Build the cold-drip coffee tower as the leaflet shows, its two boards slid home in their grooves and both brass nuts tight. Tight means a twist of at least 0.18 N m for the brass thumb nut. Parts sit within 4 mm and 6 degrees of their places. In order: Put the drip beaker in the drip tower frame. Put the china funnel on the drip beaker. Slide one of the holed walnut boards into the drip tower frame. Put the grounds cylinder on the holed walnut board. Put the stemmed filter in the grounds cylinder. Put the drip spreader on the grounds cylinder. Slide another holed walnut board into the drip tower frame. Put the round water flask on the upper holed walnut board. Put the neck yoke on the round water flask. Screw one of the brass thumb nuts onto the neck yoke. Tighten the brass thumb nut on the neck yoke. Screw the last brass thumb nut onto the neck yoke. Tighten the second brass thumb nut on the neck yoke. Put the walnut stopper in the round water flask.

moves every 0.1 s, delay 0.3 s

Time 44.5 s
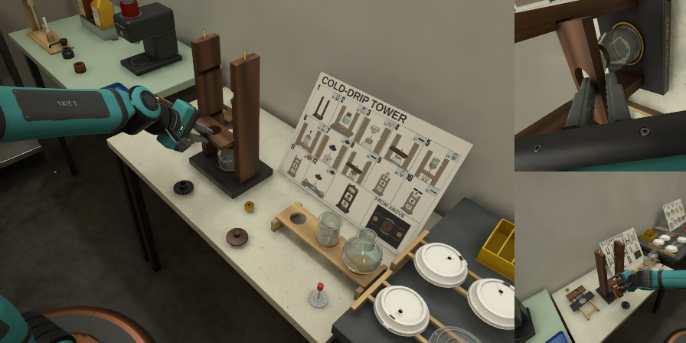C542 R469664465556566550452575455015

R505498504
R505498504
R505498504
R504499504
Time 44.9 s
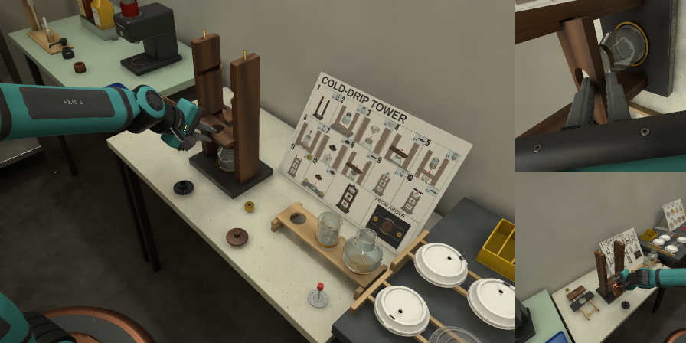C542 R471664467555566551452575455015

R504499504
R504499503
R504499503
R504499503
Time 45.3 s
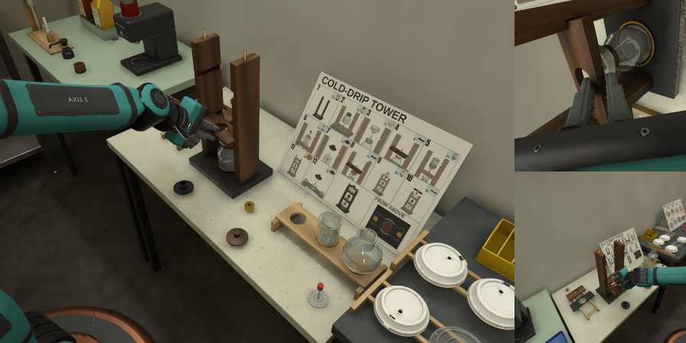C542 R472664469555566551452575455015

R505498504
R505498504
R505499504
R505499504
